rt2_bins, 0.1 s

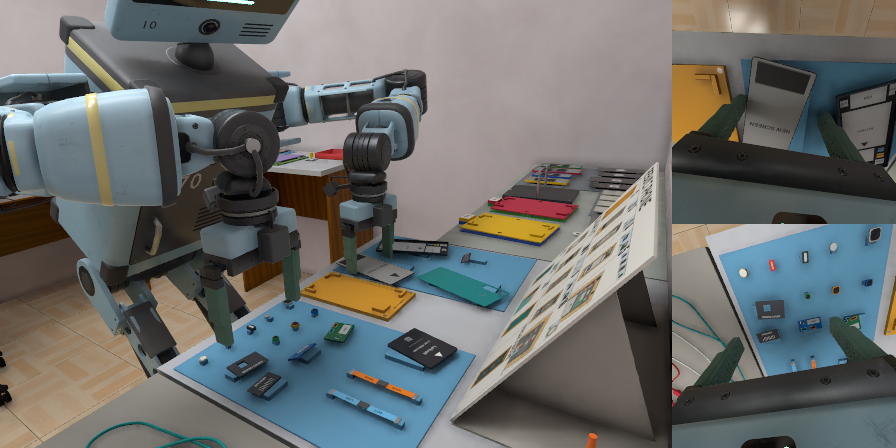R 490 -225 835, 0 0 -100, -1 100 0, 110. L 443 114 771, 0 0 -100, 20 98 0, 92. Base. Camera 855 -558 1098, -56 77 -31, 82 58 -5

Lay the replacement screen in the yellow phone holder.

0 128 128 128 128 128 128 0 128 128 128 128 128 128 104 128 128 128
